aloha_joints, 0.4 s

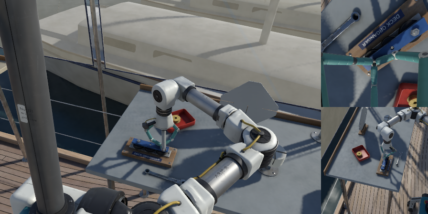R joints 105 40 -92 98 -84 91 -142, 538 -108 35, -1 0 -100, 94 34 0, 9, tips 0 -11 166, 9 5 167, -10 5 167. Torso joints 244. Camera -216 -291 855, 77 20 -61, 28 -96 4
[1.830, 0.693, -1.614, 1.704, -1.474, 1.596, -2.482, 0.05, 0.000, -0.011, 0.166, 0.009, 0.005, 0.167, -0.010, 0.005, 0.167, 0.244]

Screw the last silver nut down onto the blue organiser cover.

[1.824, 0.694, -1.616, 1.704, -1.478, 1.591, -2.482, 0.00, 0.000, -0.007, 0.164, 0.004, 0.002, 0.164, -0.005, 0.003, 0.164, 0.244]
